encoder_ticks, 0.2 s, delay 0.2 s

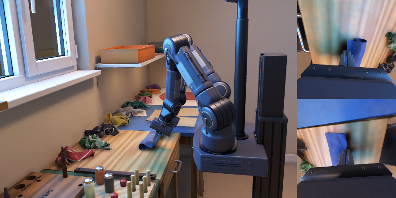R joints 1 36 3 140 -136 30 42, 376 -185 784, 43 0 -91, -91 0 -43, 2. L joints -47 52 -6 121 -88 26 35, 382 -24 789, 42 0 -91, 91 0 42, 2. Torso joints 468. Base. Camera 44 1354 1353, 25 -94 -23, -97 -25 -4
2061,2456,2080,3643,498,2389,2525,2,1513,2645,1979,3423,1052,2346,2446,2,468,0,0,2048

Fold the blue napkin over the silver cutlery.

2063,2460,2082,3651,496,2396,2529,5,1503,2654,1971,3432,1007,2342,2501,5,468,0,0,2048
